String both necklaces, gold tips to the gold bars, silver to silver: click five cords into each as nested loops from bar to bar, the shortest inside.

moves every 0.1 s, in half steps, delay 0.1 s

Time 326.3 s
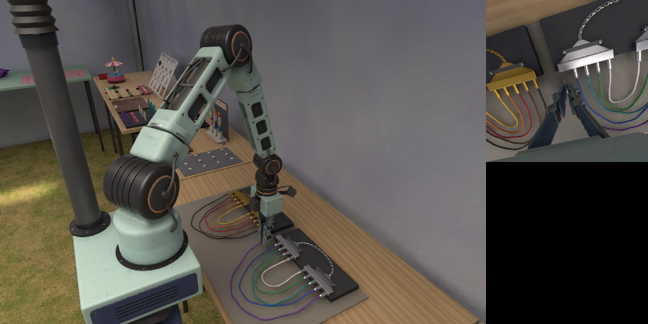C528 R522683466500600500546500411008e495531450

R519500509
R517500511
R522500512500500497500
R523498513503500494500
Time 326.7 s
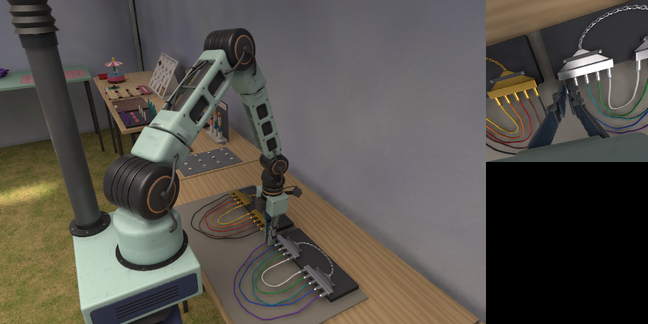C528 R525683467499600500546500411008e496532451

R525498515
R529496516504500493500
R529496516
R520496513
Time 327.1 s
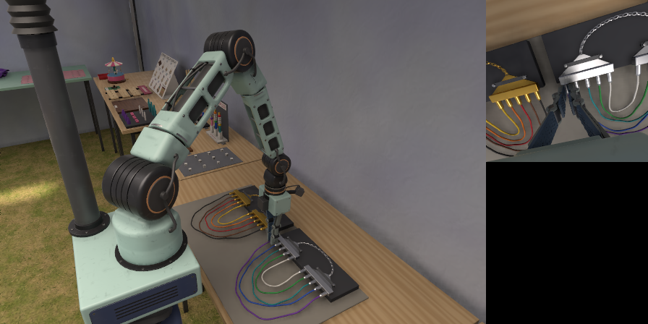C528 R527683468500600500546499411008e496533451

R509498505503500497500
R497498500501500499500
R496498499500500500500
hold
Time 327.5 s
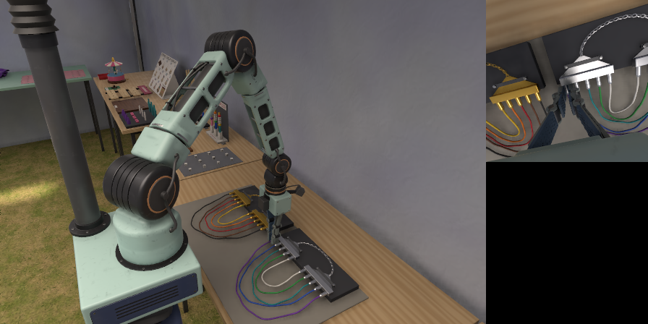C528 R527683468501600500546500411008e496533451

hold
R496498499501500501510
R496498499501500501505
hold
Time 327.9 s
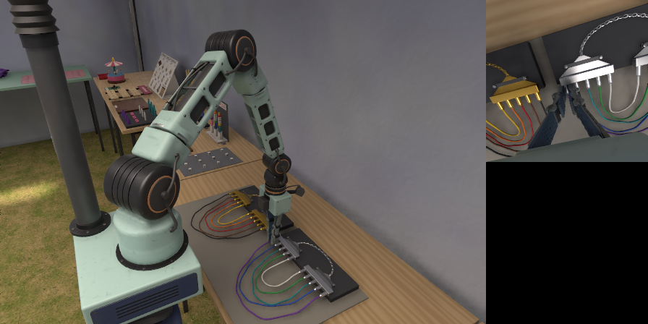C528 R527683468500600500546500411013e496532451

hold
R500498500
R500486500
R500468500500500500540
R496438496500500500540
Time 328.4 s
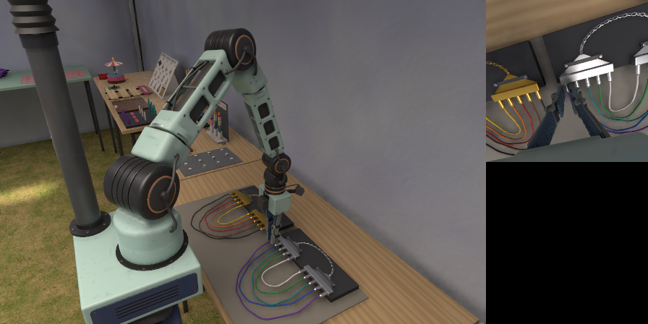C528 R527680468500600500546500411013e495530450

R491408495499500499540
R484392491497500500540
R478388488
R480392487e433436446
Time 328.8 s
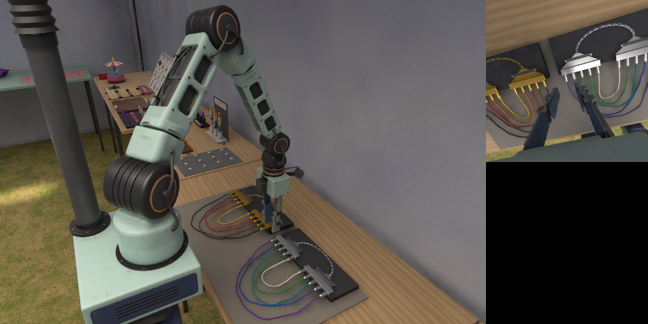C528 R524660467500600500546500411052e482514440

R481400488e440444445
R486430492e461464459
R493456496
R496480499
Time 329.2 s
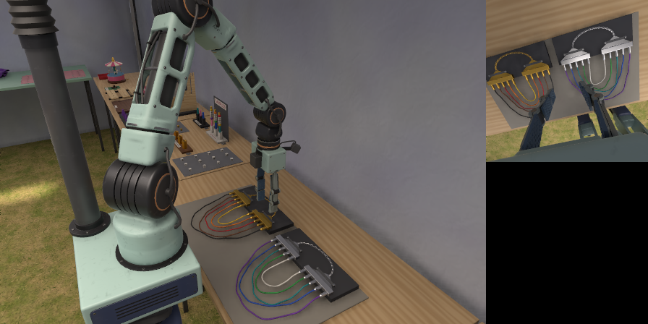C528 R521642464500600500546500411060e472505431

hold
R500500500500500500500
hold
hold
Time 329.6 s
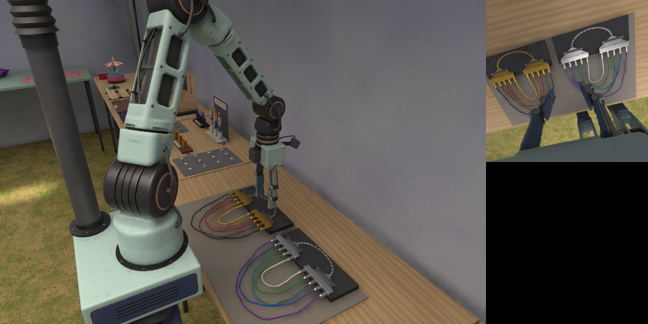C528 R520640464500600500546500411060e472505430

hold
hold
hold
hold
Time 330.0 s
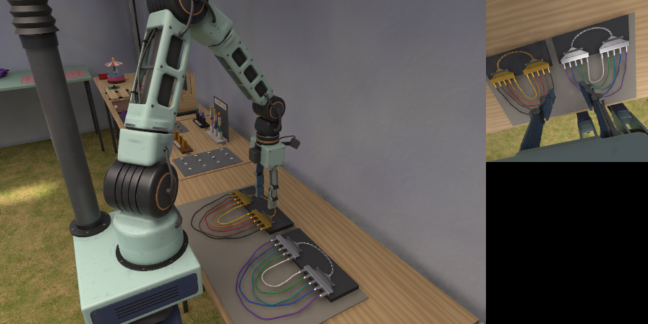C528 R520640464500600500546500411060e472505430

hold
hold
hold
hold
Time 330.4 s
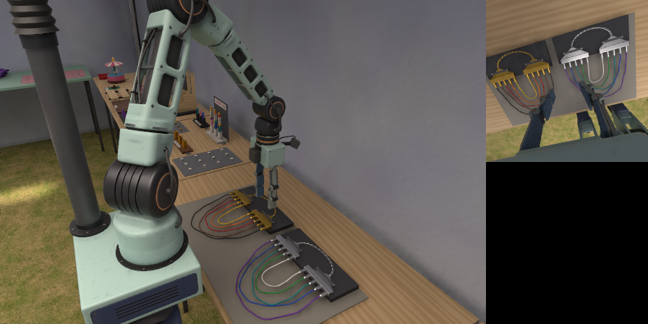C528 R520640464500600500546500411060e472505430

done
